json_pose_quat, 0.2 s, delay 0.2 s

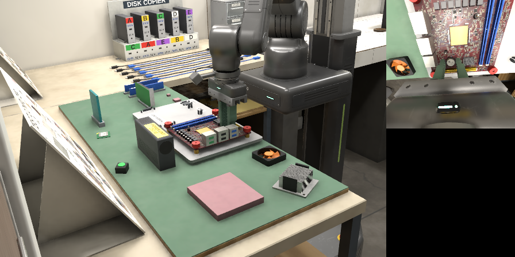R 421 183 54, 0 0 -100, 0 -100 0, 26. Base. Camera 966 997 483, -43 -80 -41, -87 50 -6
{"arm": {"position": [0.421, 0.183, 0.054], "rotation": [0.001, 1.000, 0.000, 0.001], "gripper": 0.026}, "base": [0.000, 0.000, 0.000]}

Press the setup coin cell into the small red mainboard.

{"arm": {"position": [0.421, 0.182, 0.061]}}
